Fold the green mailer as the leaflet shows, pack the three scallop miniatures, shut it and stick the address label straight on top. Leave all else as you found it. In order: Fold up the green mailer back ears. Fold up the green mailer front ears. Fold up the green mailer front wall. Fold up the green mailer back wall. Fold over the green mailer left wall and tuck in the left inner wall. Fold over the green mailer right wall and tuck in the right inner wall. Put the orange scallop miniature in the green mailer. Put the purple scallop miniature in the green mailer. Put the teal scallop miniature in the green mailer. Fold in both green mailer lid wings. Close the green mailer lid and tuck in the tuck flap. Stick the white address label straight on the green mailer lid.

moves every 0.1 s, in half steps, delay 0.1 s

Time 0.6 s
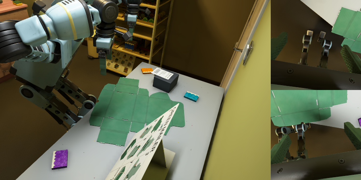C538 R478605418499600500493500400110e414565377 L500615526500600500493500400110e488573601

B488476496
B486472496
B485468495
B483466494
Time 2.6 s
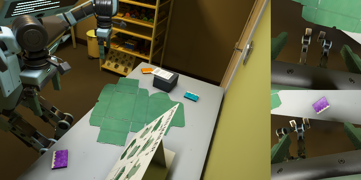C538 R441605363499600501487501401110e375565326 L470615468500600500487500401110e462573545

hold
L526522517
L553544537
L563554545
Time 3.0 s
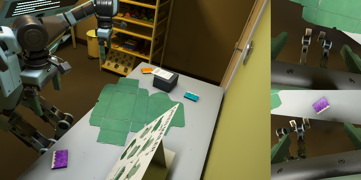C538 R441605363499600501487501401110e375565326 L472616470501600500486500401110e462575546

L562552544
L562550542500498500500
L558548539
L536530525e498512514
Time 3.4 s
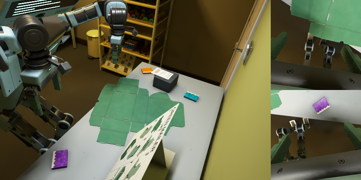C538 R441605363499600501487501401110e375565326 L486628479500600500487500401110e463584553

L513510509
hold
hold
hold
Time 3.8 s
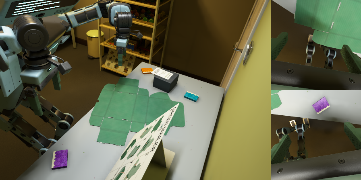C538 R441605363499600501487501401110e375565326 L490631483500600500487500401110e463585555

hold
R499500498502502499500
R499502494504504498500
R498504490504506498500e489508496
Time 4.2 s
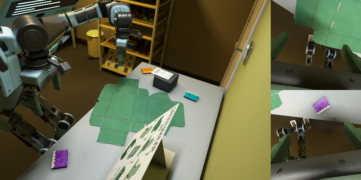C538 R441605363500600502486501401110e375565325 L490631483500600500487500401110e463585555

R497506488505508497500e485508496
R498506486507508497500e483514492
R497508484507510497500e484520490
R496510482509512496500e480522490
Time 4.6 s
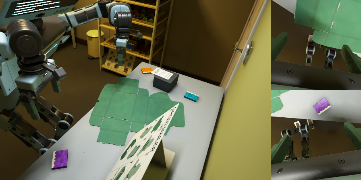C538 R440606360502600506480506402110e372568324 L490631483500600500487500401110e463585555

R498512481512514497500e477526489
R499514483514514496500e479530488
R499518485515514495500e480536485
R499520485515514495500e480540485
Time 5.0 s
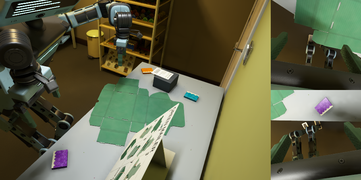C538 R440609356506599515471516406110e368574321 L490631483500600500487500401110e463585555

R503524488518514496500e484544485
R505526491520512495500e487546486
R509528496520512495500e489550485
R512530501520510495500e496552486
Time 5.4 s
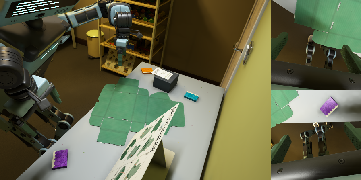C538 R441615354512595528462530412110e364583318 L490631483500600500487500401110e463585555

R514532507521508497500
R519532513522508499500e507556488
R524532522522506499500e517554490
R526530528522502499500e524552491
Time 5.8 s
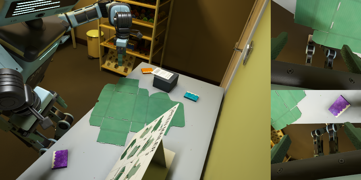C538 R444622356516589542458544421110e364595315 L490631483500600500487500401110e463585555

R530528535522500499500e532550492
R533526542520500500500e537550494
R533524546516496501500e546544498 Le499498498
R535522550512492501500e555532499
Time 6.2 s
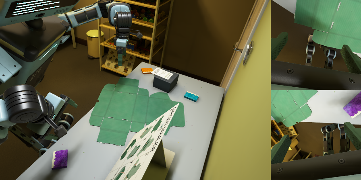C538 R451628364516582555458556429110e371606314 L490631483500600500487500401110e463585555

R537518551508490503500e558528501
R536516549505488502500e567524506
R534516548501486502500e566516509
R532514549496486502500e568506512
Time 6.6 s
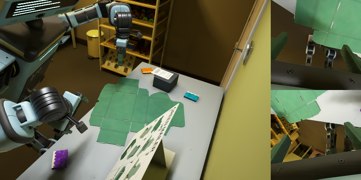C538 R459632375509579560463559428110e384613314 L490631483500600500487500401110e463585555

R531510547493486503500e569494514
R531508547488484503500e573486519
R528506546486484502500e567480520
R527504543485486501500e564472523
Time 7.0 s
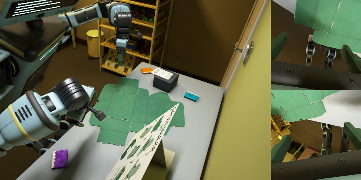C538 R465634386500583555471553420110e399613318 L490631483500600500487500401110e463585555

R524504537482488500500e558468524
R522502534479488499500e554462526
R520502528478490499500e548456526
R519500522478492499500e543456526
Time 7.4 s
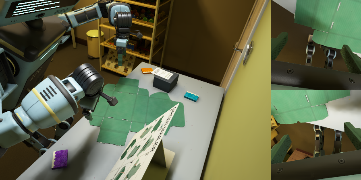C538 R470635394495590543479541411110e412605323 L490631483500600500487500401110e463585555

R518498516477492498500e535456528
R517498512477492498500e530454526
R517496508479494497500e525454526
R515494504479496497500e521454526
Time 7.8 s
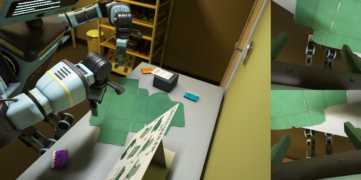C538 R474634397495596526485525404110e421595330 L490631483500600500487500401110e463585555

R513494500479498497500e515458522
R513494499480498496500e512462521
R512492497483500497500e509464520
R511492495485500496500e505470515
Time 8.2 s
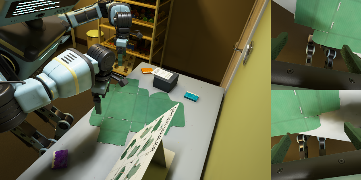C538 R477633397497599511487510401110e425586335 L490631483500600500487500401110e463585555

R508494494488500497500e504476514
R506494495490500498500e503480512
R505494496492500497500e502484510
R504496498495500498500
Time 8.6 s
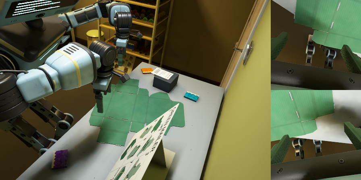C538 R479632396499600502487502401110e426580338 L490631483500600500487500401110e463585555

hold
hold
hold
R518532505498500496460 L516530492500500496460
R537564509498500492460 L533560487501502493460
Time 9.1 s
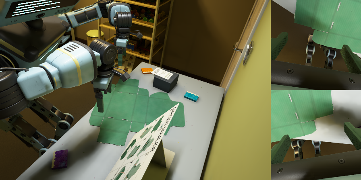C538 R479631396500600500487500401110e426579339 L490631483500600500487500401110e463585555

R545580512498500492460e526524514 L542576485500502491460
R545578512498500492460 L542574485498500490460
R541574512498500490460 L540570486498500490460
R541574512498500490460 L537570485500500491460
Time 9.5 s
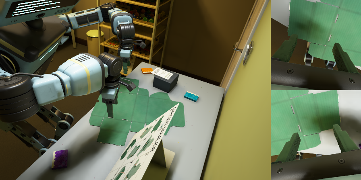C538 R488647398506600499487500401061e432585342 L499646479506600499487500401066e466592552

R541576512499500489460 L537572485500502491460
R537578509499500489467 L533574487498502490463e508528485
R529582506499500489500 L526578490498500490500e507534488
R520578504498500492500 L516574492498500490500e507538490
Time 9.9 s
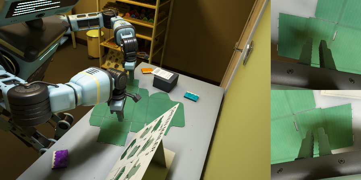C538 R496664401513599498487500401004e438593346 L507662476513599499486500401008e468599548

R510560502499500494500 L507558497e503530496
R503534501 L502532499e501514497
R500514500 L500514500
hold
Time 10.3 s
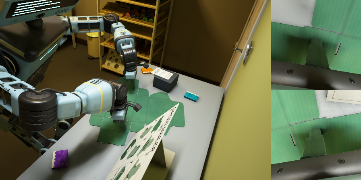C538 R499676401518598497487500401000e440599347 L509673475517598498486500401000e469605547

hold
R492510502499502503500 L496506502501502502500
R485508505499504503500 L495506503501504502500
R477508508501504502500 L492506506500506500500
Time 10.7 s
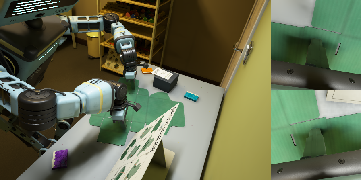C538 R499676401518598497486500401000e440599348 L509673475517598497486500401000e469605547

R477508507501504502500 L492506506
R483508506 L494506505501502502500
R492506502 L497504504
R496494500 L501492502
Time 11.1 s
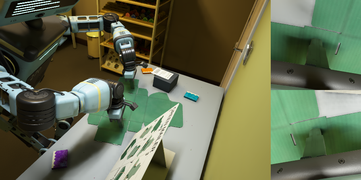C538 R496675403518598497484500401000e439598347 L508673476518598497483500401000e469605548

R498482496 L506480504
R510478484 L520478510
R521486470 L532486520
R530494464 L540494523
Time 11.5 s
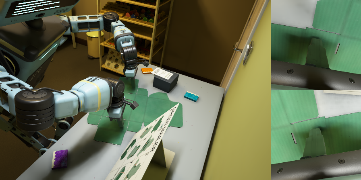C538 R496673401517598497484500401000e439597346 L510670477517598497483500402000e469604548

R531500468 L541500521
R530510470500498500500e504506503 L539512517
R528518476e504508505 L535518514
R517514485e504508503 L521514508
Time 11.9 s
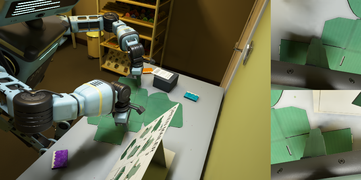C538 R503673394517598497484500401000e438598345 L518671482517599497483500402000e469605548

Re500502500
hold
R500498500
L501502502
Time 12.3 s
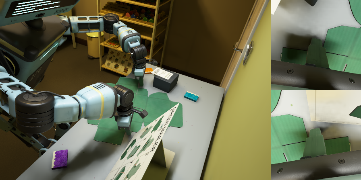C538 R505675392517598497485500401000e439599346 L521672482517599497483500402000e469606548

R504510500 L500510500
R505518502 L500518496
R506514513 L499514485
R506508522 L498506477
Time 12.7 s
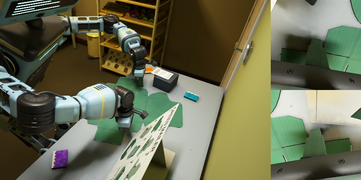C538 R506676392517598497485499401000e439600346 L521674482517599497483500401000e469607547

R506508522 L498506477
hold
hold
hold
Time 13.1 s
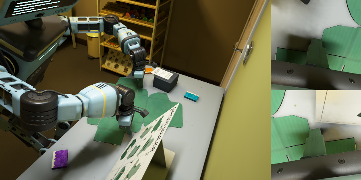C538 R506676394517598496485498401000e441600348 L521674480517599498483501401000e470607545

R502496508 L498494492
R502482508 L498482490
R501462513 L497462484
R501454517 L496454482
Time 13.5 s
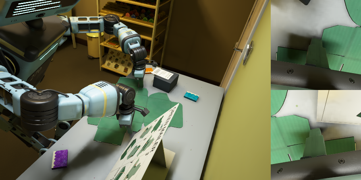C538 R506674395517598496485498401000e441599348 L521672479517599498483501401000e470606545

R498492501 L497492499
R497538479 L503538521
R499542487 L503542512
R502514510 L498516490
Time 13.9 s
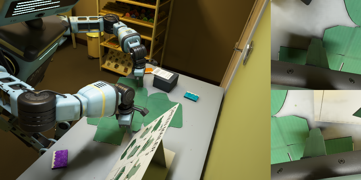C538 R506675393517599497485499401000e440599347 L521673481517599497483500401000e469606546

R502482519e508486512 L495480480
R502460519e505474511 L495458480e503474488
R503450530 L495452471
R504456538 L494458463
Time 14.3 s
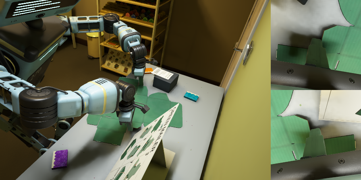C538 R507670396517598496484499401000e441597348 L520668477517598498483501401000e470605544

R506470546 L491470453
R507482552 L491480449
R509492553504498500500 L492492446496500500500
R509498551509500500500 L491498449491498500500
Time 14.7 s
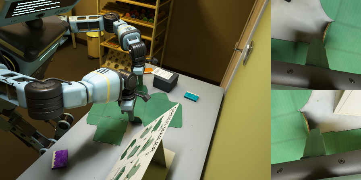C538 R508664406517598497485499401000e443594354 L519662468517599497483500402000e471601538

R508508549514500498500 L491508451487498501500
R509516549516500497500 L491516453484500503500
R508526545516500497500 L492526455484500503500
R507534539514500498500 L494534459486500502500
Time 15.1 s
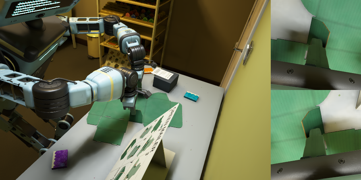C538 R510666416518598507485510402000e446597358 L517664458515598487484490402000e472603533

R505540529510498498500 L495540469490500502500
R503538521508498498500e506518508 L495540480494500501500
R501524511 L498526490
R500504500500500500500 L500504500
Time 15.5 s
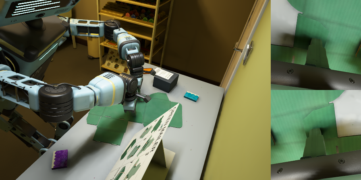C538 R510674422519597514486517403000e448602360 L516672452514597481484484403000e473609531

R498478486496500500500 L504478514503502501500
R495454471492500502500 L507454530506500499500
R493448452490502502500 L509448549510500498500
R489462439487500501500 L509460562513500499500
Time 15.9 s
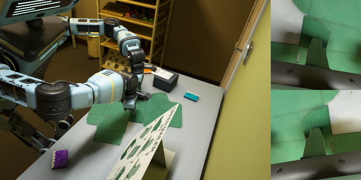C538 R510668418519598510486513402000e447599358 L517666456515598484484487402000e472607532

R489478434492500502500 L510476564
R482488438 L503488563
R445494448497500504500 L464496565503500501500e483486568
R403498462495500504500e447482439 L421498568506500504500
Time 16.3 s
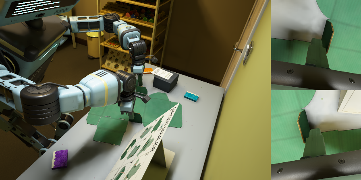C538 R506663404518598506485508401000e442596350 L517661470515598489483491402000e471603541

R379504477494500507500e448482445 L392502562507500506500
R373506489494500507500e451492452 L383504552507500506500
R376510494494500507500e454494458 L383510546507500506500
R378518495495500509500e459500464 L386518545508500507500
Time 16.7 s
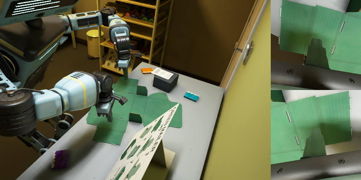C538 R480664400514599502485504401000e430593338 L494662483513599494483496401000e464600558

R402544497495500509500e476512476 L406542535508500507500
R428570498495500509500 L432568525507500506500
R465562501 L464564512
R492534506 L488540499
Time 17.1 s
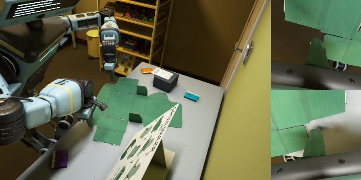C538 R461674399509600498485500401000e425596333 L477672489509600498483500401000e461604566

R501514515 L496520486501500502500
R503508525 L496508478e513496476
R503508525 L499502483
hold
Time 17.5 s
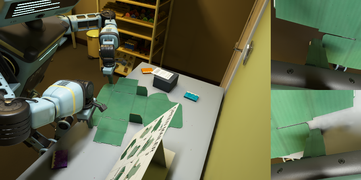C538 R461676400508600497485498401000e427597334 L476676486509600499484501401000e462606563

hold
hold
L499498494
L500498491
hold
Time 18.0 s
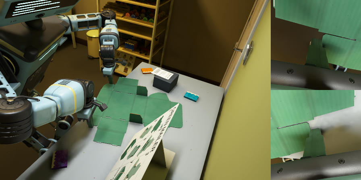C538 R461676401508600496485497401000e428597335 L475676487509600500484501401000e463605562

hold
R501496511 L496490491
R501482511 L492484493
R501462515 L494486492
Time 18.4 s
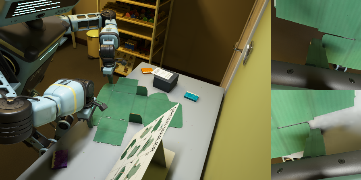C538 R461676401508600496485497401000e428596335 L475675487509600500484502401000e463605562

R500456520 L496494491
R500494500
R498538481
R499540489
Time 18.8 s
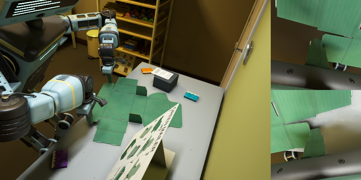C538 R460672401508600497485498401000e427594335 L475674486509600500484501401000e463604562

R503516512 L498496496
R504482522 L497478495
R505458524e509472514 L498460486
R506450532 L495452469
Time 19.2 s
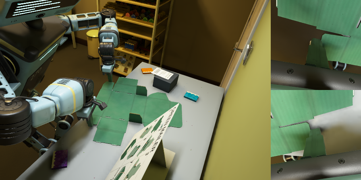C538 R460673401508600497485498401000e427597334 L475671486509600500484501401000e463603562

R506458541 L495458460
R509470551 L491472453
R509482557 L491484449
R511492552506500499500 L492492451494502501500
